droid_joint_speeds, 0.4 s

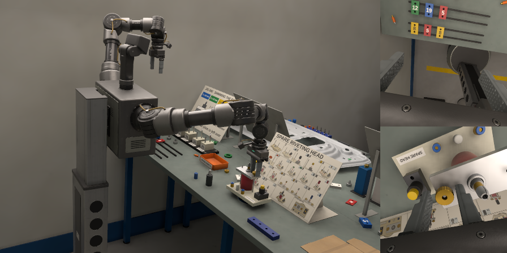R joints 113 44 -121 94 -74 15 141, 544 -386 144, 0 0 -100, 7 100 0, 35. L joints -7 147 25 102 -84 57 123, 389 419 462, 0 0 -100, 0 -100 0, 110. Torso joints 748. Base. Camera -649 -1840 961, 47 82 -32, 88 -47 7

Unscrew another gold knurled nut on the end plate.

[-0.03, 0.02, 0.06, -0.01, -0.04, -0.02, 0.32, 0.84, 0.00, 0.00, 0.00, 0.00, 0.00, 0.00, 0.00, 0.00, -0.001, 0.000, 0.000, 0.002]
